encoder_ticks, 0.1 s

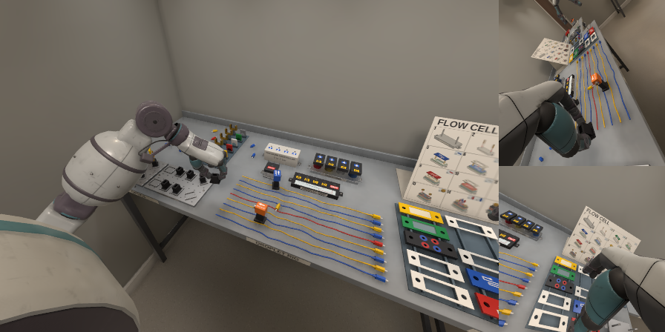R joints 76 54 -36 131 -128 100 -127, 629 -230 222, 0 0 -100, 100 0 0, 119, tips 21 -14 152, 30 130 154, 6 130 155. L joints 17 50 27 128 79 -86 -43, 518 425 119, 24 11 -97, -51 86 -3, 8, tips 22 -38 153, 24 -78 155, 9 -55 79. Torso joints 454. Base. Head 36 40. Camera 198 50 561, 62 45 -64, 59 -81 0
2917,2663,1639,3536,591,3181,607,119,21,-14,152,30,130,154,6,130,155,2246,2618,2357,3505,2948,1070,1558,8,22,-38,153,24,-78,155,9,-55,79,454,0,0,2048,2457,2504

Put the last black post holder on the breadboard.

2918,2662,1638,3536,590,3183,606,119,21,-14,152,30,130,154,6,130,155,2172,2572,2453,3532,2864,1060,1660,0,23,-47,151,25,-69,153,9,-55,80,454,0,0,2048,2457,2504
